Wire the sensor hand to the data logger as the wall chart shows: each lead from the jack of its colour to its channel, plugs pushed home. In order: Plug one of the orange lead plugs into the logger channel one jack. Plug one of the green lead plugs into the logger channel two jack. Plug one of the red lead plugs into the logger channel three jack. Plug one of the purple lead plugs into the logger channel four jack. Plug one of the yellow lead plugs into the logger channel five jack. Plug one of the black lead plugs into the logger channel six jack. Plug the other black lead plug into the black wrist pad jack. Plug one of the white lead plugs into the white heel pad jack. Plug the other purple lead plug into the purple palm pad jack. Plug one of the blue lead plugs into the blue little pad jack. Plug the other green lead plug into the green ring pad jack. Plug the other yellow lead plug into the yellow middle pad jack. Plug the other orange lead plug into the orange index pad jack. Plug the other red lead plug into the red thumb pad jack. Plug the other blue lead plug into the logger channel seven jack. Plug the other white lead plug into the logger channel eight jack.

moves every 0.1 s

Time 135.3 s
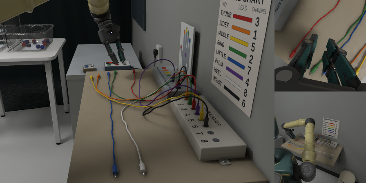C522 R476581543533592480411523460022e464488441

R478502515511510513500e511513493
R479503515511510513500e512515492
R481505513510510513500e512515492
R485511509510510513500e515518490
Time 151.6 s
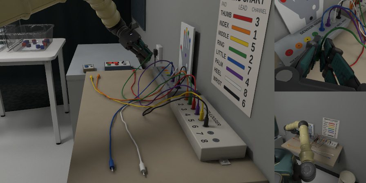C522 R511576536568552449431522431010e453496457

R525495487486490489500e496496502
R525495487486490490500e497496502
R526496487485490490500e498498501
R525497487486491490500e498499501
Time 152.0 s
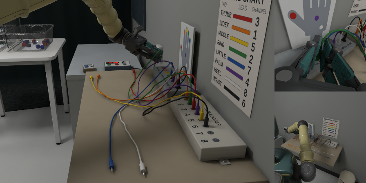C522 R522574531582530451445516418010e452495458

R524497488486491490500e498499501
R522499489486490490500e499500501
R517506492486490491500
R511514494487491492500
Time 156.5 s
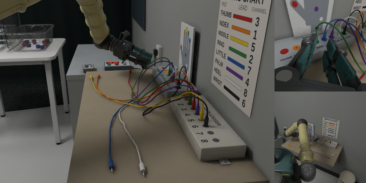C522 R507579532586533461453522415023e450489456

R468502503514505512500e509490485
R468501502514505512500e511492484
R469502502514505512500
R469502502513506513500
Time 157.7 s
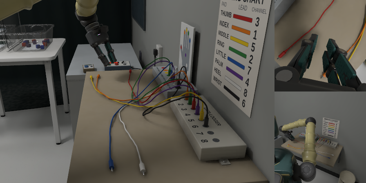C522 R466581535541588478418525449023e465486438

R469502502510509514500
R470501502510509514500
R472503503510510514500e516514485
R474506502510510514500
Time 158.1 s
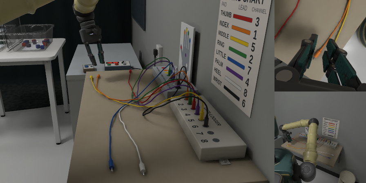C522 R455581536523596486409516462023e470489432

R482512502509510513500
R488516501509509512500
R494517500507507509500
R498513500504505507500
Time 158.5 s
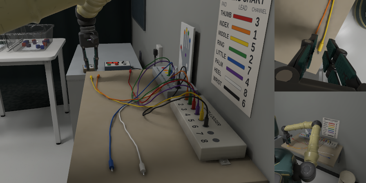C522 R448587537503600498403503477023e476496426

R499507500502503504500e507512494
hold
hold
R500500500
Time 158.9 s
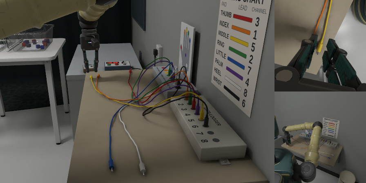C522 R447589537500600500402500479023e478499425

R499502500500500500497
R498510500500499500500
R496518500
R496521500500499500500
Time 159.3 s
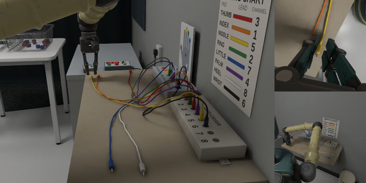C522 R447592536500600500402500479020e478500426

R497519500e502511503
R499515500
R500510500
R500505500
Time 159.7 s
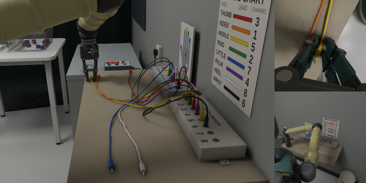C522 R446600536500600500402500478020e479504427

hold
hold
R500501500500500500480
hold
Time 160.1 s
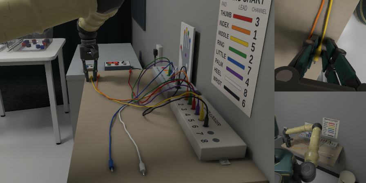C522 R446600536500600500402500478016e479504427

hold
hold
hold
hold
R500495500
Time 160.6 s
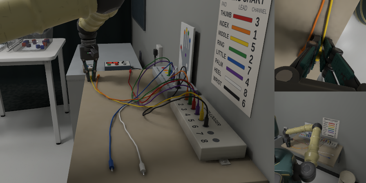C522 R446600536500600500402500478010e479504427

R500487500499499499500
R500475500498497496500e494484502
R500467500496495494500e490478505
R504465500494492490500e485472509
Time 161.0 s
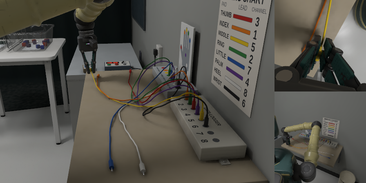C522 R446589536506600496404505472010e476497427

R510469500492490488500e482472513
R519478500491489486500e482477514
R528487499491489486500e485483512
R533494499491489486500e486488513
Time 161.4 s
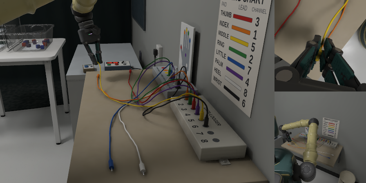C522 R456580536527595487412519456010e469488432

R536496499491489485500e487490513
R535497499490490485500e487491513
R535496499490491485500e487492513
R536496500491491485500e487493513
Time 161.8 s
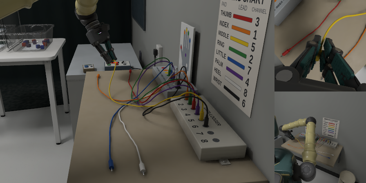C522 R471579536549585479425529440010e464484437

R537497499490491485500e488494512
R537496499490491485500e488496514
R537496500489491485500e488497513
R537496499489492485500e488498513
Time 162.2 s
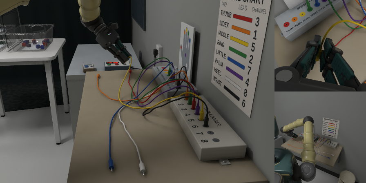C522 R487577536568569475440533427010e459482442

R537496499489492485500e489500514
R537496499488493485500e490503514
R538496500487493486500e490505515
R538497500487493486500e491506514
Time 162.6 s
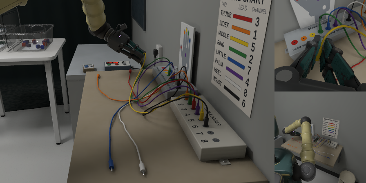C522 R504575536583548472455529416010e455483448

R537496499487493486500e492508514
R537496499486494486500e492509513
R538496499486494487500e493511513
R536497500486494488500e495512512
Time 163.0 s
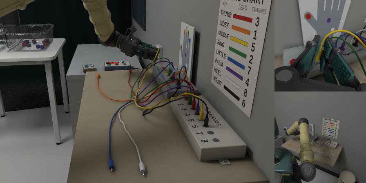C522 R520573535593525472467519407010e452487454

R533500500485494488500e496515512
R526507500485494488500
R517515500486494489500
R508516500490496492500
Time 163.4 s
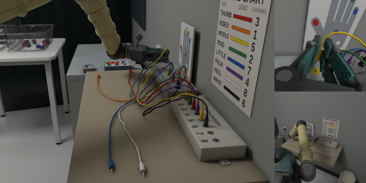C522 R530577535597504477477504403010e449494460

R502513500493497495500
R500507500
hold
hold
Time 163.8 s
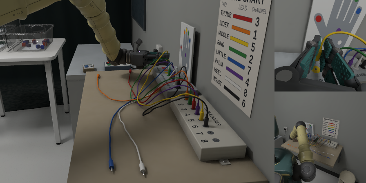C522 R530579536598500478478500402010e448498462

R500506496
R501511493e505506498
R501511495e505507498
R500507498
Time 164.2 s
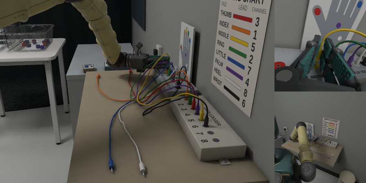C522 R530583534598500478478500402010e450499462

R499506500
R499507500
hold
R500503500
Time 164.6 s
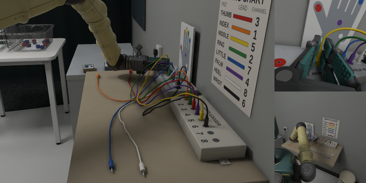C522 R530585534598500479479500402010e450501463

hold
hold
R500505500
R500508500
R500511500
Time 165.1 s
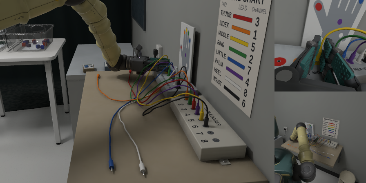C522 R530586534598500478478501402010e449502463

R500512500
R500510500
R500508500
R500504500
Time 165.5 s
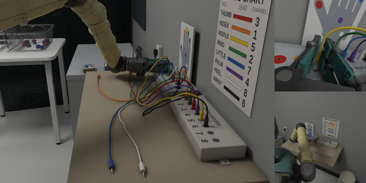C522 R530587534598499478478501402010e449503464

R500500499e503497497
R500499499e503498498
Re502499498
hold
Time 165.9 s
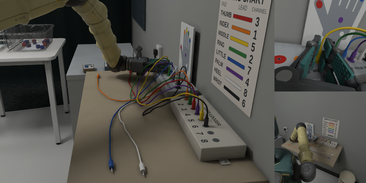C522 R530587534598500479479500402010e450503463

hold
R500499500499500500514
R500499500499500500513
hold
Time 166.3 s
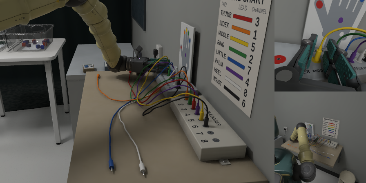C522 R530587534598500479479500402023e450503463

hold
hold
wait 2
R493498501501500500500
R485494504502500501500
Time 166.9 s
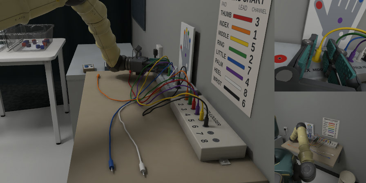C522 R528586534598500479479501402023e449502463

R477487508506501502500
R473482510510502504500e495481497
R471482510514502507500e500479492
R473487506516503508500e503481489
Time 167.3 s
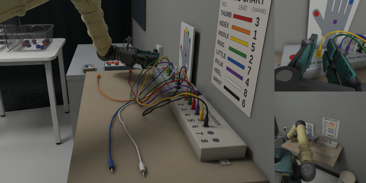C522 R517579538597512478476515404023e447494462

R474493504517503509500e505484487
R475499502517503510500e508487486
R475502502516503510500e509489485
R475502501516503511500e510490485
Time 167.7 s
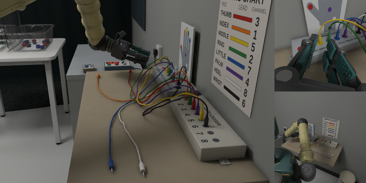C522 R506579539593531479468534411023e450488456

R473503502516503512500e511491484
R474501501515504513500e512493484
R474502501514504513500e512495484
R474502501513505514500e513497484
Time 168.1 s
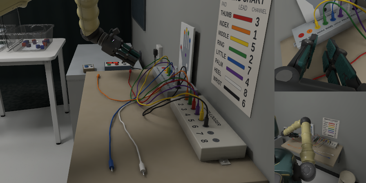C522 R494580540584552483457545422023e455485449

R474502502512506514500e513499485
R474502502512506515500e513500485
R474502501511507515500e514503485
R475501501510508515500e514505486
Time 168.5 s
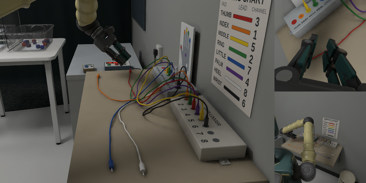C522 R482580540569571486439546435023e460484443

R476502501509508515500e513506487
R475503501509509515500e512507488
R475502501509510516500e513510489
R476502502508510516500e513511489
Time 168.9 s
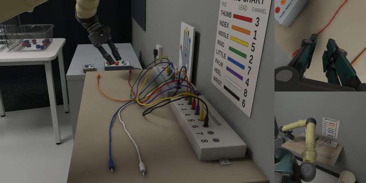C522 R471581541550586488422538450023e465487438

R477502501507511515500e512511490
R476502501507511515500e511511491
R476502502507512515500e511512491
R478502501507512514500e511513491
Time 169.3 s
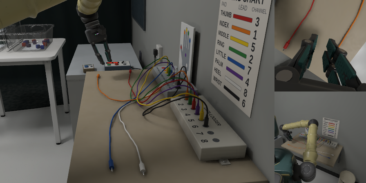C522 R461581542529595491409524468023e470491434

R479504501506513514500e512514490
R481506501506513514500e512516491
R488512501506513514500e514520489
R493518500506512513500e515523487
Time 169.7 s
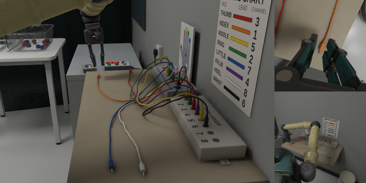C522 R454585542508600496401507488023e475498430

R498517500505510510500e512519490
R499512500503506506500e507513494
R499505500501503503500e504507496
hold
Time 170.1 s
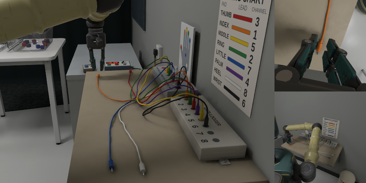C522 R454589542500600500400500496023e478504427

hold
R500501500
hold
hold
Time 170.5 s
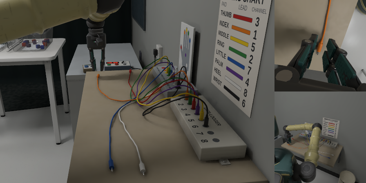C522 R454589542500600500400500496023e479504427

R499509500
R497518501
R497521501500499500500
R498519500e502511501
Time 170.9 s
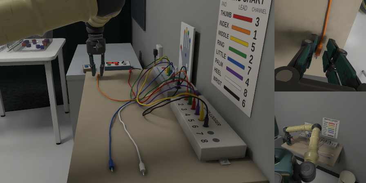C522 R453596542500600500400500495023e478506429

R499515499e502511501
R500511500
R500505500
hold
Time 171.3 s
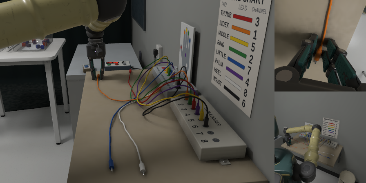C522 R453600542500600500400500495023e479509429

R500501500500500500477
hold
hold
hold
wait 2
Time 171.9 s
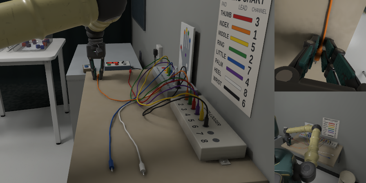C522 R453600542500600500400500495011e479509429

hold
hold
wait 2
R500495500
R500488500500499499500
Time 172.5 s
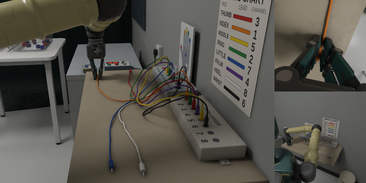C522 R453600542500600500400500495010e479509429

R500477500498497497500e496486501
R500469500496495495500e491480507
R503467500493492492500e486475511
R506468500491489489500e483473513
